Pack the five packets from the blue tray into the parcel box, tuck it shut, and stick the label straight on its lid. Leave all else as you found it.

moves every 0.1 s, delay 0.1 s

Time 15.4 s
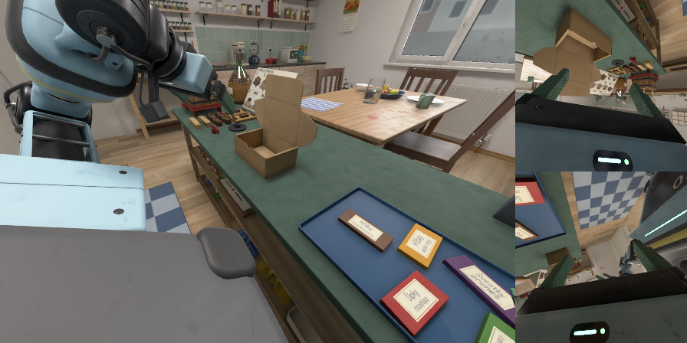C536 R551546253429558540440480422110e593571179 L473527350519566573407487535110e399527335 E560536

hold
E490502
E466507
E432514
E400521
E379525
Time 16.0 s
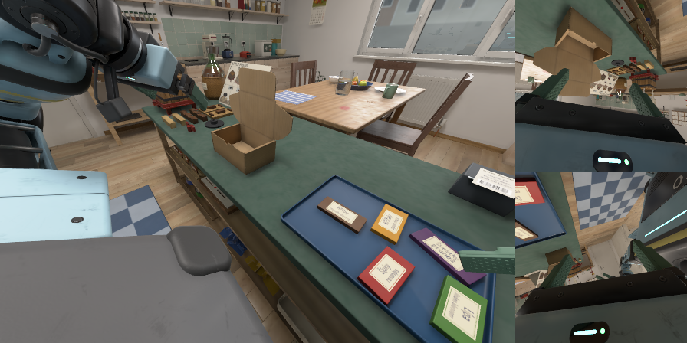C538 R546545262423558527455480413110e600570196 L451526344506566575403487519110e382527316 E550538

E374526
E385523
E412518
E448511
hold
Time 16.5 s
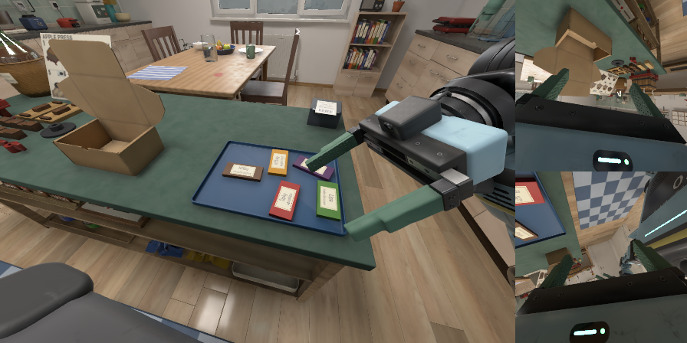C545 R519542283421558478512480403110e600567260 L394524297462566565409487460110e353524234 E516545

hold
hold
hold
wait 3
R500496500e501495499 L500496500e500494496
R500491499e501489498 L500491499e500486492
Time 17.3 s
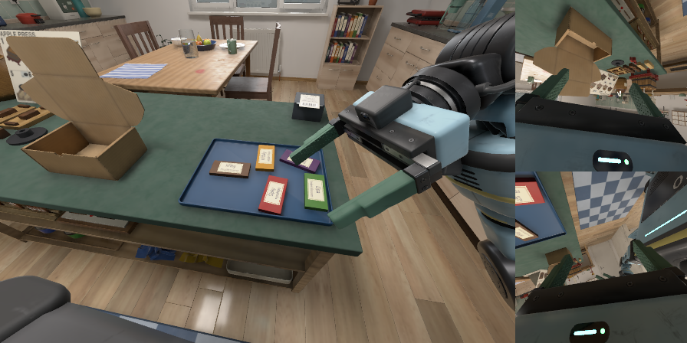C546 R516542284422558474517480404110e599567265 L391523292459566563411487456110e353524227 E513546

R500485499e501483496 L500486498e500480491
R500481499e500478495 L500481499e500476492
R500477500501500500500e500474496 L500477500501500500500e500473493
R500474500e500473497 L500474500e501472495
R500476500e499475497 L500476500e501474496
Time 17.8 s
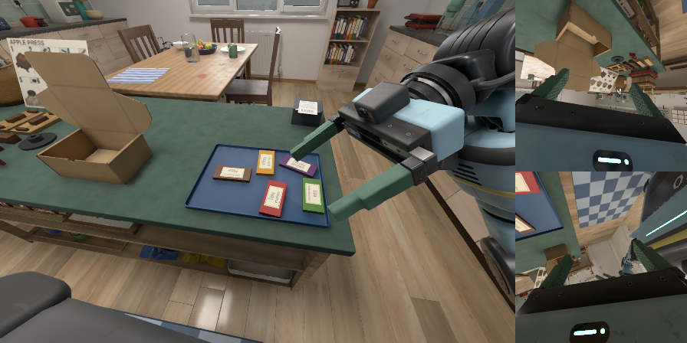C546 R516542287422558475517480403110e600566266 L392523294459566563411488455110e354521226 E513546

R500478500e499476497 L500478500e500475497
R500480500e500477497 L500479501e500476497
R500481500e500479497 L500481500e500478497
R500481500e499479497 L501481500e500478498
R500480500e499478497 L500479500e500477498
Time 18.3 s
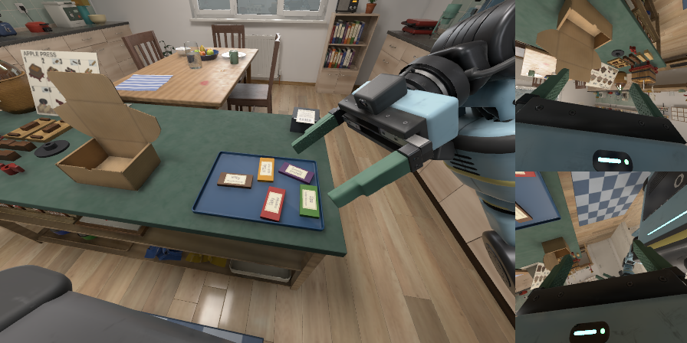C546 R517541290422558475517481403110e600564268 L392523298459565564411488455110e354519227 E513546

R500479500e500477497 L500479500e500476497
R500479500e500477498 L500479500e500477497
R500481500e500479498 L500481500e500479498
R500481500e499479498 L500481501e500479498
R500479500e499478498 L500479501e501476497
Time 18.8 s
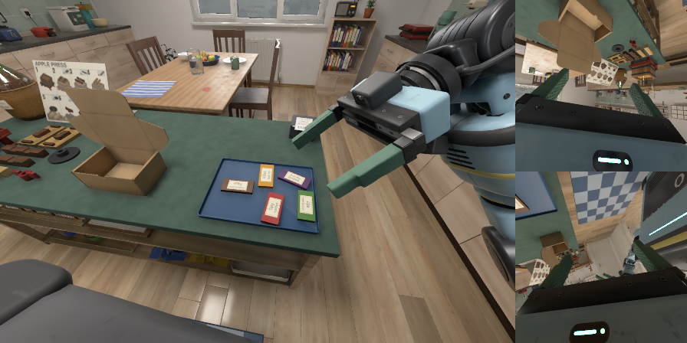C546 R518541293422558475517481403110e600563269 L393523301459565563411488455110e355518229 E513546

R500479500e499478498 L500479500e500477497
R500479500e500477498 L500479499e500477497
R500480501e500478497 L500480500e500478498
R500480501e500477497 L500480501e500476498
R500482500e500478496 L501482501e500476498
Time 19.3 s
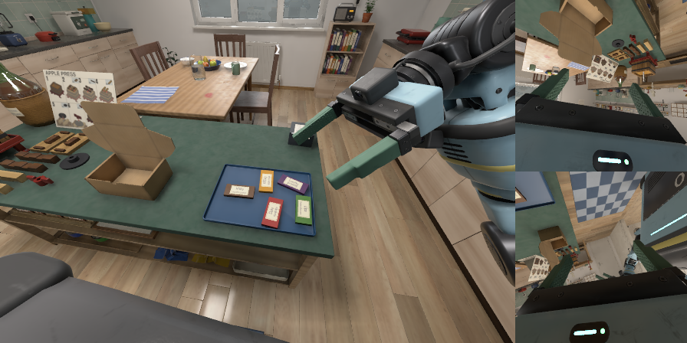C546 R518541297422558475517481403110e601563271 L393523304459565564411488455110e356517230 E513546

R500486500e501481494 L501485500e499479498
R500491501499500500500e501487496 L500491501499500500500e499485499
R500497501 Le500493500
hold
R500499500
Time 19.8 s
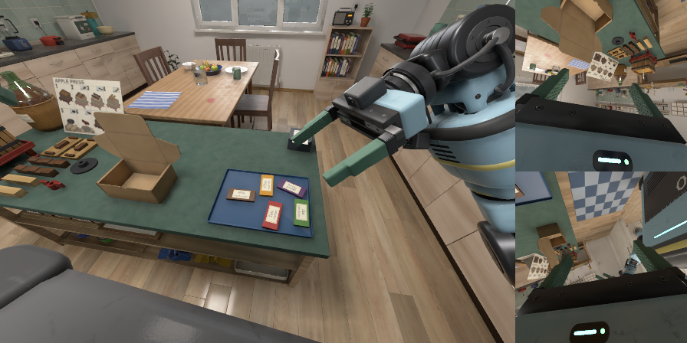C546 R519545300422558474517480404110e602564272 L394526307459566563411487455110e357517233 E513546

hold
hold
hold
B501501501
B502504502
B503508504
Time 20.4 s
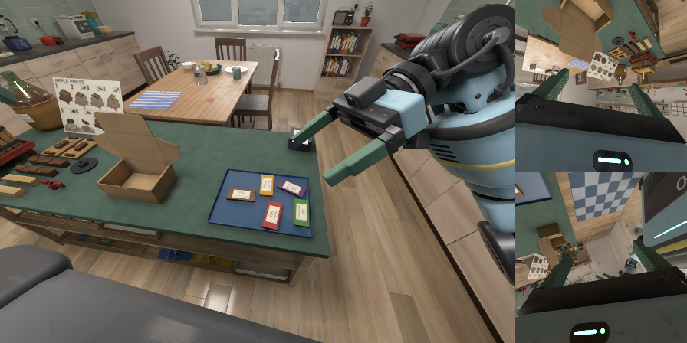C546 R519545300422558474517480404110e602564272 L394526307459566563411487455110e357517233 E513546

B504512506
B506516508
B507519510
B508521512
B510524513
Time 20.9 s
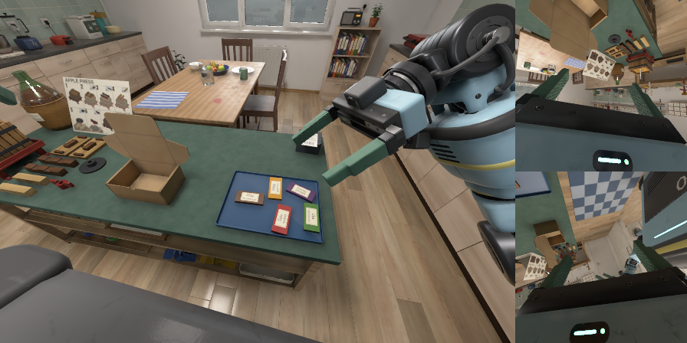C546 R519545300422558474517480404110e602564272 L394526307459566563411487455110e357517233 E513546

B511527515
B511530516
B512532517
B513534518
R500500500 B513535519
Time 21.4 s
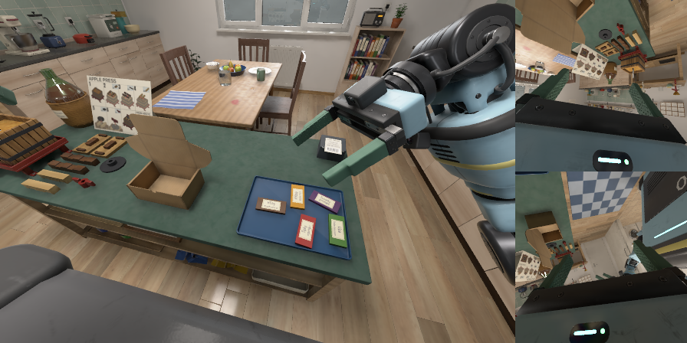C546 R519545300422558474517480404110e602564272 L394526307459566563411487455110e357517233 E513546

B514536520
B514537520
B514539520
B514539520
B515538521
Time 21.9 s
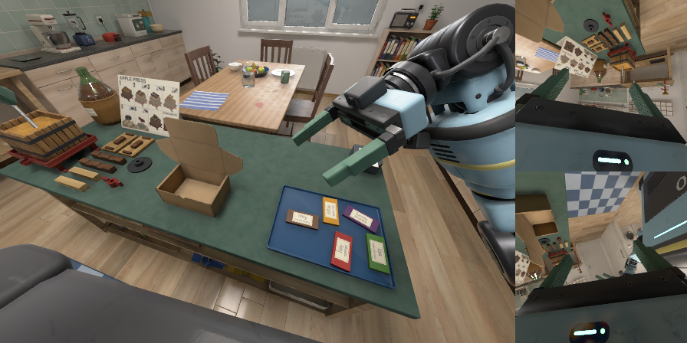C546 R519545300422558474517480404110e601564272 L394526307459566563411487455110e356517233 E513546

B515537521
B514537520
B513536519
B513534518
B512532517
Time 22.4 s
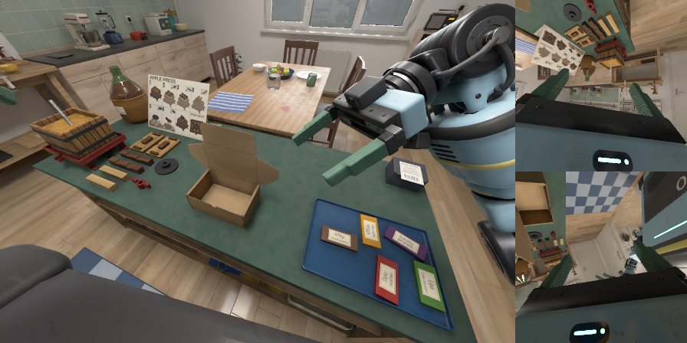C546 R519545300423558474517480404110e602564272 L394526307459566563411487455110e357517232 E513546

B511530516
B511528515
B510525514
B508522512
B507519510
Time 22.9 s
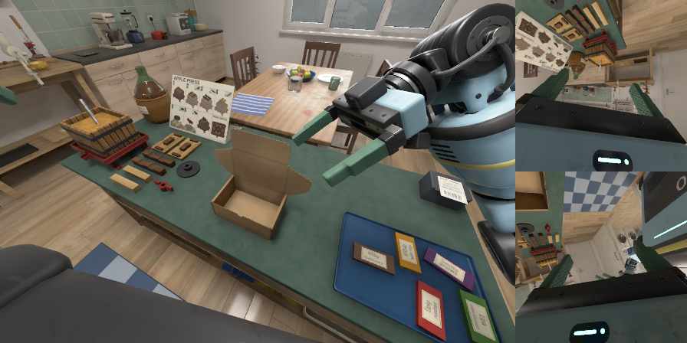C546 R519545300423558474517480404110e602564272 L394526307459566563411487455110e357517232 E513546

L501499499 B506516508
B505512507
B504509505
B502505503
hold
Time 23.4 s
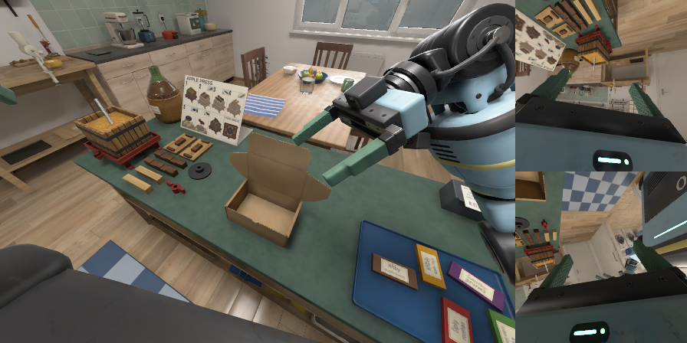C546 R519545300423558474517480404110e602564272 L394526307459566563411487455110e357517232 E513546

hold
hold
hold
hold
hold
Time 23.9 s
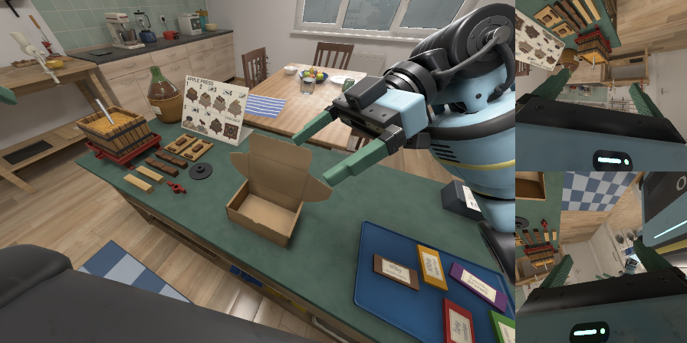C546 R519545300422558474517480404110e602564272 L394526307459566563411487455110e357517233 E513546

hold
E497501
E479505
E449513
E418521
E401525
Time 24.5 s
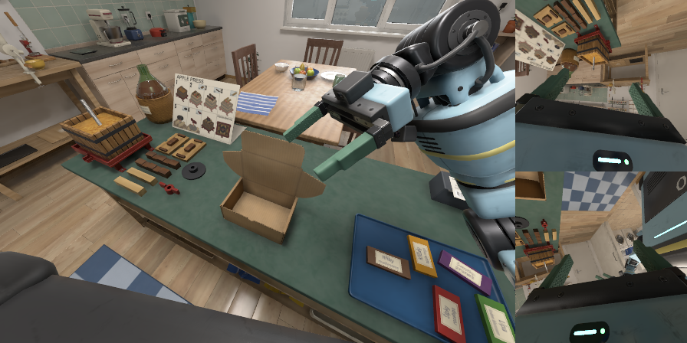C547 R513544301425558468525480405110e598563280 L388525299454566559415487448110e357516221 E508547

E403525
E426519
hold
hold
hold
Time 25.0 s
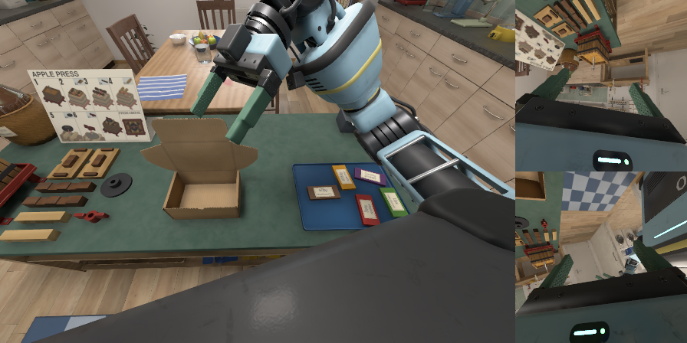C554 R481542302446558439563480425110e566561319 L369523245433566534446487417110e375514162 E482554

hold
hold
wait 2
R505504506493504501500 L495509510500503495500e501500498
R510509512486507502500 L491518519500507490497e497506501
R512511515483509503500 L490522522500508489500e491516506
